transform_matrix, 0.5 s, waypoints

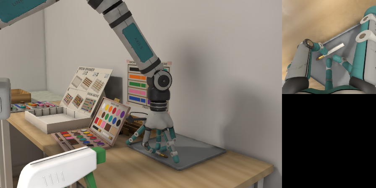R 616 -65 15, 0 0 -100, 95 31 0, 21, tips 0 -19 132, 111 -36 131, 11 15 133, -11 15 133, -113 -37 129. Base. Camera 178 -809 347, 44 88 -15, 90 -44 2
matrix: -0.311 0.950 -0.001 0.616 0.950 0.311 0.000 -0.065 0.000 -0.001 -1.000 0.015; gripper: 0.021; thumb: 0.000 -0.019 0.132; index: 0.111 -0.036 0.131; middle: 0.011 0.015 0.133; ring: -0.011 0.015 0.133; little: -0.113 -0.037 0.129
base: 0.000 0.000 0.000

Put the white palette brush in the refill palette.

matrix: -0.311 0.951 -0.001 0.629 0.951 0.311 0.000 -0.061 0.000 -0.001 -1.000 0.011; index: 0.113 -0.037 0.128; middle: 0.011 0.015 0.132; little: -0.112 -0.037 0.129
